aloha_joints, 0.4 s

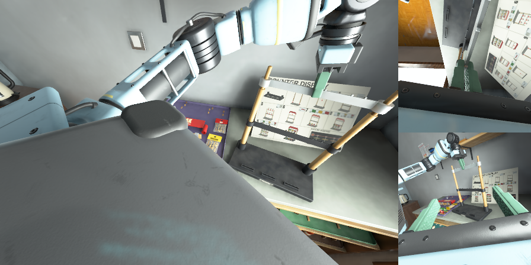R joints -4 46 29 109 146 -69 106, 362 -366 293, 40 90 18, 91 -40 -1, 101. L joints 113 23 -78 69 98 -98 -18, 561 120 361, 8 -19 -98, 92 38 0, 5. Torso joints 501. Base. Head 50 47. Camera 87 61 575, 43 52 -74, 77 -64 0
[1.969, 0.401, -1.356, 1.208, 1.715, -1.708, -0.322, 0.04, -0.073, 0.811, 0.511, 1.902, 2.548, -1.202, 1.850, 0.92, 0.501, 0.000, 0.000, 0.000, 0.874, 0.827]

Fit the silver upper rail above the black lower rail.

[1.944, 0.412, -1.358, 1.232, 1.702, -1.689, -0.315, 0.00, -0.072, 0.812, 0.510, 1.901, 2.548, -1.202, 1.850, 0.92, 0.501, 0.000, 0.000, 0.000, 0.872, 0.827]
